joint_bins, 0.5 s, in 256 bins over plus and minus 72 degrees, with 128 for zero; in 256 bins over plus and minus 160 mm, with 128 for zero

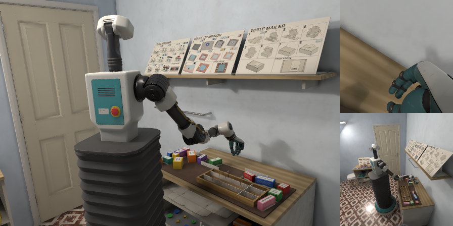R joints 27 21 55 0 -51 32, 551 -486 95, 0 0 -100, 80 -60 0, 12, tips 15 33 124, 23 60 125, 6 60 126, -10 40 66, -21 39 60. Torso joints 460. Base. Camera -963 -568 699, 93 31 -21, 31 -95 -6

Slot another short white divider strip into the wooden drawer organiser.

106 151 139 161 137 114 32 128 128 128 128 128 128 128 128 128 128 128 128 128 128 128 128 128 128 128
